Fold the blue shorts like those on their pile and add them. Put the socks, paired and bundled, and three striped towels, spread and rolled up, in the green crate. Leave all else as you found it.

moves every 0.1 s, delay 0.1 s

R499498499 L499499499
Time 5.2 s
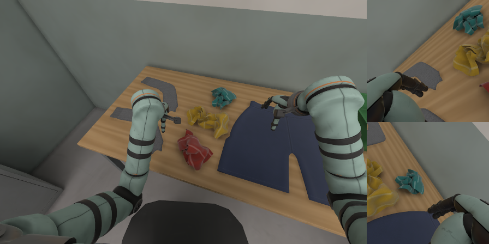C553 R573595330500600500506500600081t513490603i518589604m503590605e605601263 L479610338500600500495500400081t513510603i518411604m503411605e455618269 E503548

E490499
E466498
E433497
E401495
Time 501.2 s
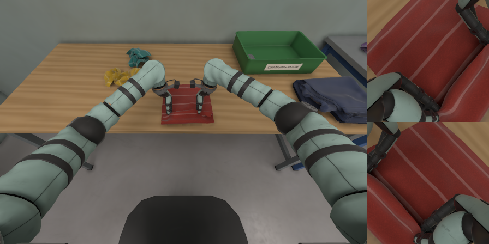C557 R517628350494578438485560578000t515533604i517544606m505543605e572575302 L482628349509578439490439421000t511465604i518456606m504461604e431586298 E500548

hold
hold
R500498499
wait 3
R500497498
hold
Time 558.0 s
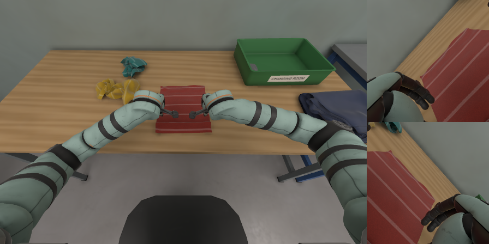C557 R521616342499599513499487599031t513518604i518561605m503561605e593582291 L476616342500599513502513401030t513482604i518439605m504439605e412599282 E500548

R498495479506500500500e503505495 L503495478506500501500
R498496479505500500500 L503496479506500500500
R498498483504500500500 L502498483504500500500
R498499488503500500500 L501499488502500500500e498502496
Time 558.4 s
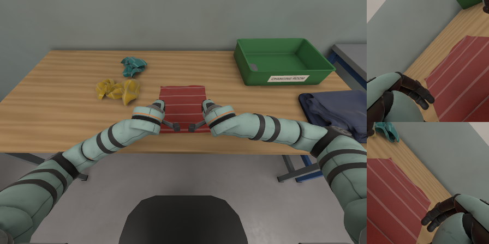C557 R520614333499597522499478597031t513518604i518561605m503561605e594585288 L477613333500598522502522403030t513482604i518439605m504439605e412603278 E500548

hold
R500499498 L500499498
hold
R500498499
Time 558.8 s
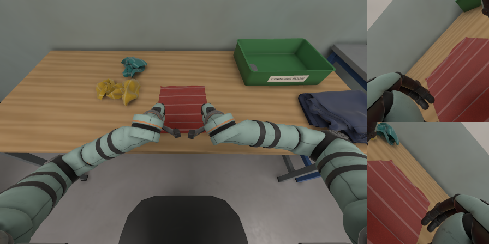C557 R520614331499597525499475597031t513518604i518561605m503561605e594586287 L478614331500597524502524403030t513482604i518439605m504439605e411604277 E500548

L500498499501500500500
Lt513494500i501491501m500496501
Lt533479494i502472498m500482503
Lt543462482i504453486m500453496
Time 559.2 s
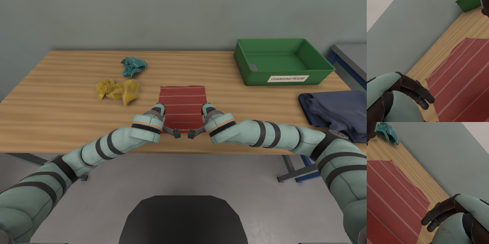C557 R520614331499597525499475597031t513518604i518561605m503561605e594586287 L478614330500597525502525403031t515481604i518438606m504438605e411604277 E500548

Lt532449468i504454479m500441483
Lt504446461m500453479
Lt489462471
Lt488482487i501492493m500490491
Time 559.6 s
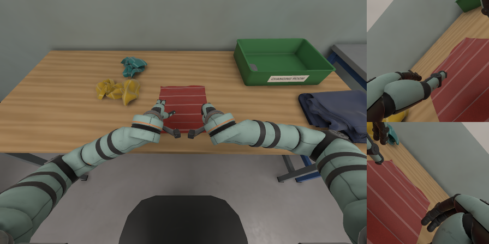C557 R520614331499597525499475597031t513518604i518561605m503561605e594586287 L478614330500597525502525403035t561432576i522388589m503381595e411604277 E500548

Lt493495497i500495495
Lt497498500
Rt513505500i501509501m500504501
Rt534522494i502528497m500516503 Li500501500
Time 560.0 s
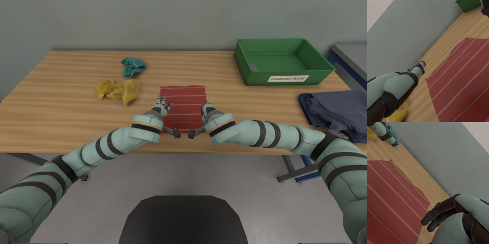C557 R520614331499597525499475597031t513518604i518561605m503561605e594586287 L478614330500597525502525403025t548414563i522381583m503371586e411604277 E500548

Rt543539481i503545488m500545497 Li500501500
Rt532552467i504548478m500557485 Li500497497
Rt503554461i503531482m501548480
Rt491536472m501523486
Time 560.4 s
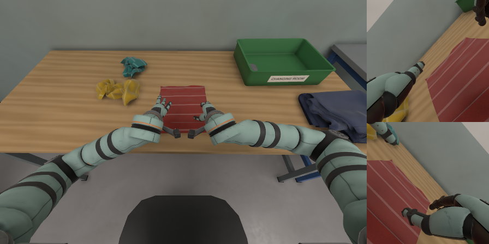C557 R520614331499597525499475597039t557550590i521603597m503600605e594586287 L478614330500597525502525403023t547413563i522383586m503371586e411604277 E500548

Rt487519486i500505495m501509492 Li500500499
Rt493505498i500505495m500506494 Li500500499
R500499498t496502500m500505495
R499501496501499500500 L500501496i500501500
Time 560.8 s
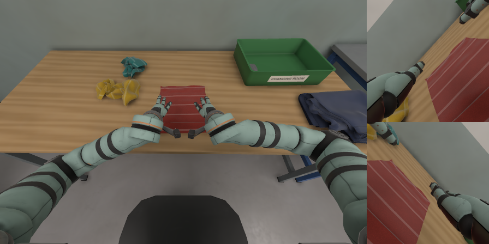C557 R520614331499597525499475597023t549586562i522618584m504626589e594586287 L478614330500597525502525403024t547413563i522382585m503371586e411604277 E500548

R498504493i500501498 L501504492501501501500i501497496
R497507489502498500500 L502507489502503501500
R496509487503497500500 L502510486503503500500
R496510487503497500500i500501499 L501511485503503500500
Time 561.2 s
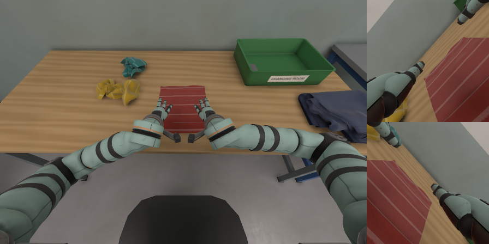C557 R519616328499596526497473596025t546587563i522620582m504629586e594588286 L478616328500597526500526403024t547413563i522382585m503371586e410604275 E500548

R497510487503497500500 L501511486502503500500i500501500
R498511487502497500500i500502498 L501511487502503500500i500498497
R498512487502497500500i500502498e503503495 L501511487503503500500
R499511487503497500500e504502496 L501511487503503500500
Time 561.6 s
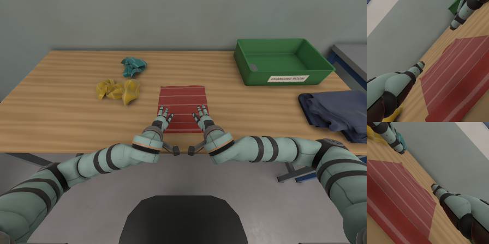C557 R517621323497595530492470595025t546587563i522621582m504629586e595592283 L479621322501595530496530405023t547413563i522383586m503371586e406605271 E500548

R499511487503497500500 L500511487503503500500e491498495
R500512487502498500500 L500512487e493499495
R500512487 L501512487501501499500
R500512488501500500500 L500512487
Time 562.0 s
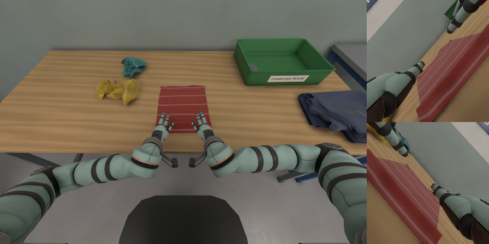C557 R517627317496594534489466593025t546587563i522621581m504629586e597593280 L479627317502594534492534406024t547413563i522382585m503371586e403605268 E500548

R500512489 L500512488501500500500
R500509491501500501500 L500509491
R500506493 L500506494
hold
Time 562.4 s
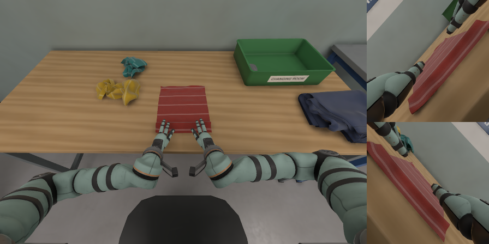C557 R517632313496593535489464593025t546587563i522621581m504629586e597597277 L479632312503594535492535407024t547413563i522382585m503371586e402607264 E500548

R500500499 L500500499
hold
hold
R500501499 L500501499
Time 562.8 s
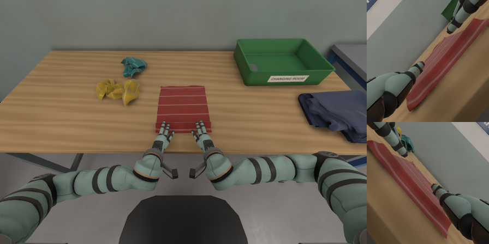C557 R517633312495593535489464593025t546587563i522621581m504629586e597597276 L479633312503594535492535407024t547413563i522382585m503371586e402607264 E500548

R500504499 L500503499
R500506500 L500506500501500500500
R500507500 L500508500
R500508500e499498503 L500509501e499497504
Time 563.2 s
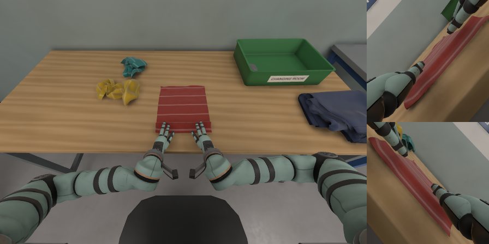C557 R517636313495593535489464593025t546587563i522621581m504629586e597598276 L479636312503593536492536407024t547413563i522382585m503371586e402608263 E500548

R500509502 L500508502
R500507504500500499500 L500507504
R500505505 L500506505
R499503507 L500502507
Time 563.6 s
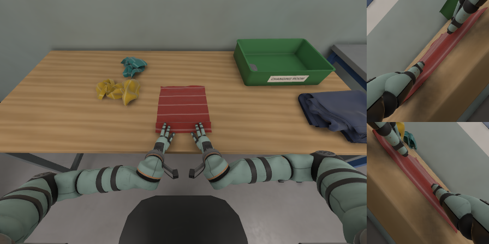C557 R517640314496593535489464593025t546587563i522621581m504629586e596597277 L479640313503593536492536407024t547413563i522382585m503371586e402607264 E500548

R500500509 L500500509
R500498509 L500499509
R500499509 L500498509
R500499510 L500498509
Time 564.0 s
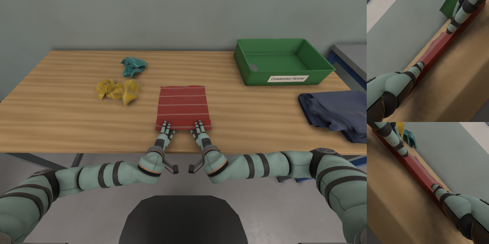C557 R517641318496593535488464593025t546587563i522621581m504629586e595596278 L479641317503593536492536407024t547413563i522382585m503371586e402606266 E500548

R500498509 L500498509
R500498509e499493508 L500499510e500494509
R499498509 L500499510
R499498509 L499498509
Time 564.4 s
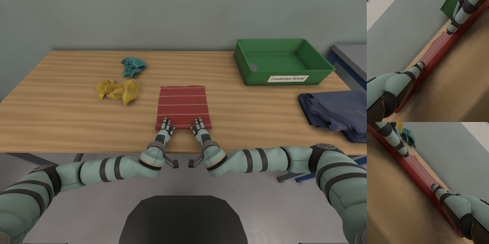C557 R517641323496593535488464593025t546587563i522621581m504629586e595594281 L479641322503593536492536407024t547413563i522382585m503371586e402604269 E500548

R500499509 L500498509
R500498509 L500498509
R500498509 L500498508
R500499507 L500499507
